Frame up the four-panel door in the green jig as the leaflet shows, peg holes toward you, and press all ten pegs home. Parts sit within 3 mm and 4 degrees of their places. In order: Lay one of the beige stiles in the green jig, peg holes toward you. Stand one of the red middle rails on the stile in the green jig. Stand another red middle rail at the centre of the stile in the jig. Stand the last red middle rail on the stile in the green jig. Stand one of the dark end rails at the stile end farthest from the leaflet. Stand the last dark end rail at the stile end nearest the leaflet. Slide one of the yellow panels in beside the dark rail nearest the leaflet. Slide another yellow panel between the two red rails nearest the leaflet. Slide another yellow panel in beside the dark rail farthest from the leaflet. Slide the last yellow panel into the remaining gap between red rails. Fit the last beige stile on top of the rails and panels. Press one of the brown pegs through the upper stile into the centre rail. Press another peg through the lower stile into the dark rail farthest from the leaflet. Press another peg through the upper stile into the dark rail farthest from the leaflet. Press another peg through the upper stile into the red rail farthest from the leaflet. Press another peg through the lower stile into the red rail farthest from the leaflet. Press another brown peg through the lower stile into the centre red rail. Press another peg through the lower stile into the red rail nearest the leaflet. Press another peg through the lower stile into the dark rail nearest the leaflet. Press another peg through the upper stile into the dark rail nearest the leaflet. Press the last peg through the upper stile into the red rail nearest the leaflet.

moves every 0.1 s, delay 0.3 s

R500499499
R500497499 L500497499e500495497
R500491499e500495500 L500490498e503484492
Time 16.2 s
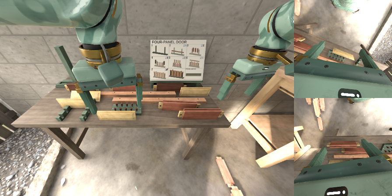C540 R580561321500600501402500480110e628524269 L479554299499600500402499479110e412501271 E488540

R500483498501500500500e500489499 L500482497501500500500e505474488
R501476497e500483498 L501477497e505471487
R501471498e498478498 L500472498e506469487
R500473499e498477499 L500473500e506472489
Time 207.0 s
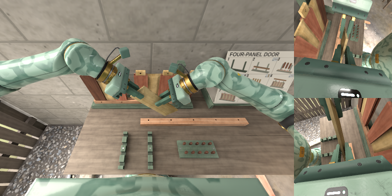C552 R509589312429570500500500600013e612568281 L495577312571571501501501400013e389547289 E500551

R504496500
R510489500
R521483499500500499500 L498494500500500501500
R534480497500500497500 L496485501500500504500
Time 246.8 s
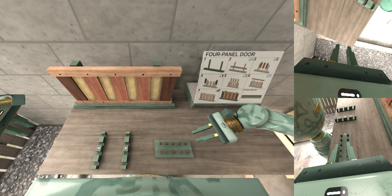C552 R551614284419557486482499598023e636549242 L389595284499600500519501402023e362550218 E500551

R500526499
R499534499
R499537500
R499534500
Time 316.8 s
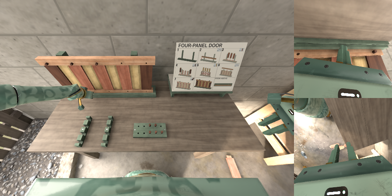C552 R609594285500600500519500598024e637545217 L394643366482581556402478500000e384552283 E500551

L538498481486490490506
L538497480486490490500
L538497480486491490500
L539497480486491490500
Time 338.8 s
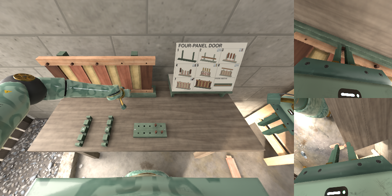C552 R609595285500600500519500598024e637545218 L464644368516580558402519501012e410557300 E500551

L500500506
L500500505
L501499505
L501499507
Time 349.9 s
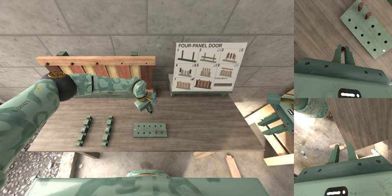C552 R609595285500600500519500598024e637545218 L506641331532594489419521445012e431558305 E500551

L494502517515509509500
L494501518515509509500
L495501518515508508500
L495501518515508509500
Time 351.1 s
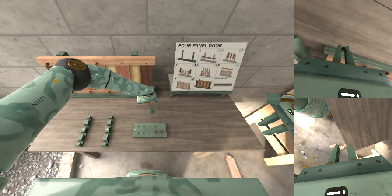C552 R609595285500600500519500598024e637545218 L500643355502589546400506493012e448549307 E500551

L498501515
L499501505
hold
hold
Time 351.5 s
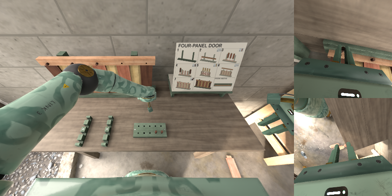C552 R609595285500600500519500598024e637545218 L499644365498582557400498500012e451553306 E500551

L500499500501500500500
L499498502502501500500
L499497504502501500500
L499498505
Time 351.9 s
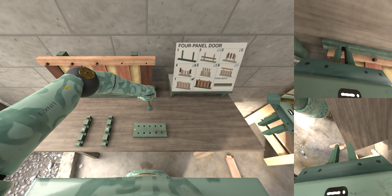C552 R609595285500600500519500598024e637545218 L499644367499582557400498500012e451554305 E500551

L500499506501500500500
L500499505
L500499505
L500499505
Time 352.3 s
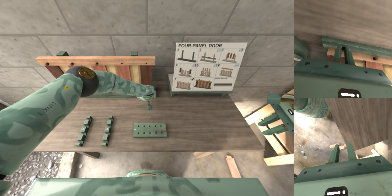C552 R609595285500600500519500598024e637545218 L498644368499581559400498501012e451554305 E500551

L500500506
L499500506
L500500505
L499500506
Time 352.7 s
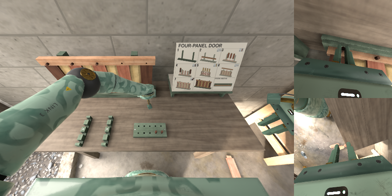C552 R609595285500600500519500598024e637545218 L498643371499580560400498501012e452556305 E500551

L499500508
hold
hold
L500500500500500500500
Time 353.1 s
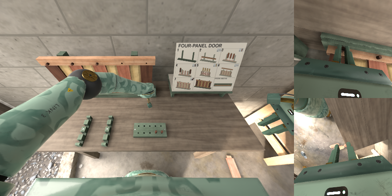C551 R609595285500600501519499598024e637546218 L498643373499580560400498501012e453556305 E500551

hold
hold
hold
hold
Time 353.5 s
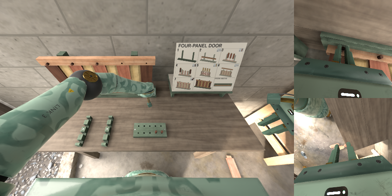C551 R609595285500600500519500598024e637545218 L498643374499580559400498501012e453557305 E500551

L500500500500500500510
L500500500500500500508
hold
hold
L499499498
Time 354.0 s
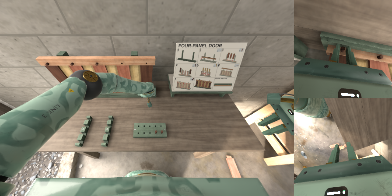C552 R609595285500600500519500598024e637545218 L498644374499580559400498501022e453557305 E500551

L499500496
L500500493
L500500490
L500500490
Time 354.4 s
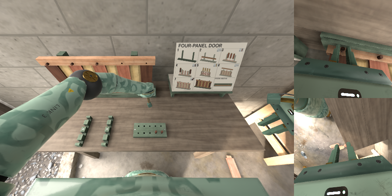C552 R609595285500600500519500598024e637545218 L498644373499580559400498501020e453557305 E500551

hold
hold
hold
hold
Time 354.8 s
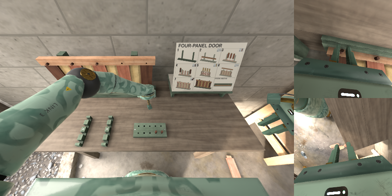C552 R609595285500600500519500598024e637545218 L498644370499580559400498501020e452555305 E500551

L500500499500500500480
hold
hold
L500499500
L500499502
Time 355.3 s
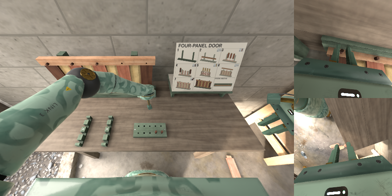C552 R609595285500600500519500598024e637545218 L498644370499580559400498501012e452555305 E500551

L500499505
L500500507
L499499512
L498499515501500500500
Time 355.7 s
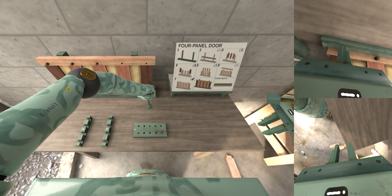C552 R609595285500600500519500598024e637545218 L499644370499581559400498501000e452556305 E500551

L497499517
L498499514
hold
hold
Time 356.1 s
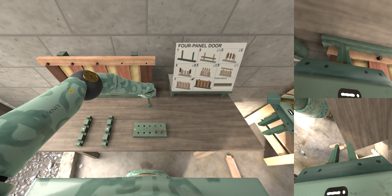C551 R609595285500600501519499598024e637546218 L499644373499581559400498501000e453557305 E500551

hold
hold
L496498510
L496497500e493498502
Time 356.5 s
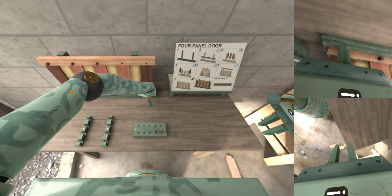C551 R609595285500600501519499598024e637546218 L499644373499582558400498501000e454558305 E500551

L497496488502500500500
L500498472497498498500
L502496463491496496510
L504496465486495495507
L504498470483494494506
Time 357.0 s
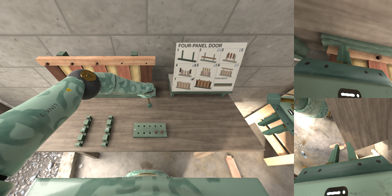C552 R609595285500600500519500598024e637545217 L499643370499581559400498501000e451556305 E500551

L504498474482494494500
L504497473482493494504
L505496473482493493500
L506496473482494493503
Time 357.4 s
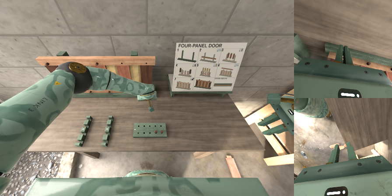C552 R609595285500600500519500598024e637545218 L500643357502590544400505494007e446551307 E500551

L505496474482494494500
L505496473482493494503
L505495473482493493500
L506495473482494493500
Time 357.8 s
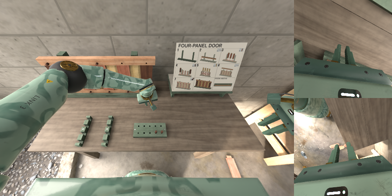C552 R609595285500600500519500598024e637545218 L502641346508598520402511482014e442551307 E500551

L506495474482494493500
L506494474482494493505
L505494474482493493500
L505494474482493494500
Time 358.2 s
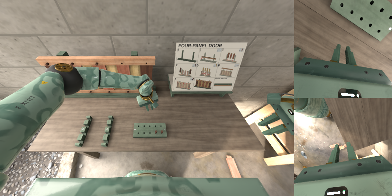C552 R609595285500600500519500598024e637545218 L504640334516599496406514469017e438554307 E500551

L506494474482494494500
L507493474482494493500
L506493474482494493500
L506492474483494493500
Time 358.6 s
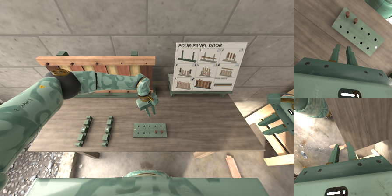C552 R609595285500600500519500598024e637545218 L507638323527592473411513457022e434558305 E500551

L506492475483494493500
L506493475482494494500
L506497476483494494500
L506502478484494494500
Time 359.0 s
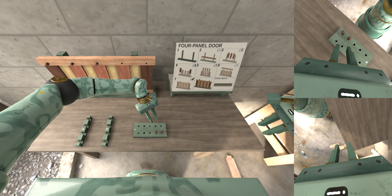C552 R609595285500600500519500598024e637545218 L510635312539580454417510446022e431564304 E500551

L503513485489496496500
L501521493495498498500
L501515498
hold
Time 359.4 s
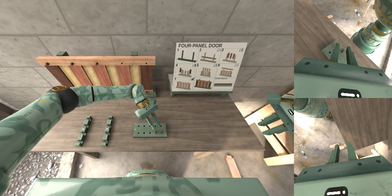C552 R609595285500600500519500598024e637545218 L512634302550563440422502437022e428571300 E500551

hold
hold
L499506499
L499511498
